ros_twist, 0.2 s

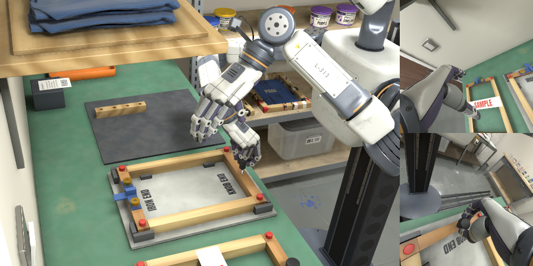R 404 0 96, 0 -1 -100, -66 75 -1, 25, tips 15 25 124, 24 65 125, 7 65 125, -10 42 56, -22 42 51. L 611 254 412, 0 0 -100, -97 -24 0, 96, tips 15 12 123, 21 -106 124, 4 -106 125, -13 -107 122, -28 -104 102. Base. Camera 946 982 924, -31 -77 -56, -94 35 5

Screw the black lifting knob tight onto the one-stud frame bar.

right_twist: {linear: {x: 0.000, y: 0.001, z: -0.021}, angular: {x: 0.00, y: 0.00, z: 0.00}}
right_gripper: {position: 0.010}
right_thumb: {thumb_x: 0.000, thumb_y: 0.000, thumb_z: 0.000}
right_index: {index_x: 0.000, index_y: 0.000, index_z: 0.000}
right_middle: {middle_x: 0.000, middle_y: 0.000, middle_z: 0.000}
right_ring: {ring_x: 0.000, ring_y: 0.000, ring_z: 0.000}
right_little: {little_x: 0.000, little_y: 0.000, little_z: 0.000}
left_twist: {linear: {x: 0.000, y: 0.000, z: 0.000}, angular: {x: 0.00, y: 0.00, z: 0.00}}
left_gripper: {position: 0.096}
left_thumb: {thumb_x: 0.000, thumb_y: 0.000, thumb_z: 0.000}
left_index: {index_x: 0.000, index_y: 0.000, index_z: 0.000}
left_middle: {middle_x: 0.000, middle_y: 0.000, middle_z: 0.000}
left_ring: {ring_x: 0.000, ring_y: 0.000, ring_z: 0.000}
left_little: {little_x: 0.000, little_y: 0.000, little_z: 0.000}
cmd_vel: {linear: {x: 0.000, y: 0.000}, angular: {z: 0.00}}
